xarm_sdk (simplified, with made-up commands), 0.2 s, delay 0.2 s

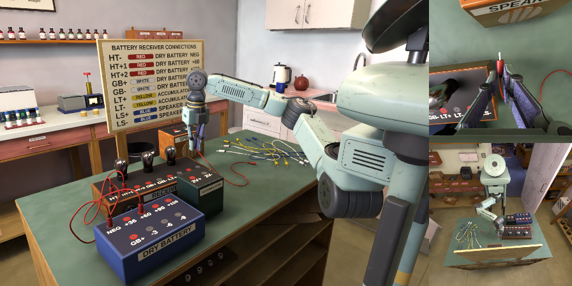R 783 7 111, 7 1 -100, -20 -98 -3, 10. Base. Camera 22 622 482, 68 -64 -35, -68 -73 1
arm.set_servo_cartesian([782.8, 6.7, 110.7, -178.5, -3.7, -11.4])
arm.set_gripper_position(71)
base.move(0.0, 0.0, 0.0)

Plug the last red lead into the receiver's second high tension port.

arm.set_servo_cartesian([777.4, 62.5, 165.9, -168.6, -7.3, -45.9])
arm.set_gripper_position(0)
base.move(0.1, 0.0, 0.0)
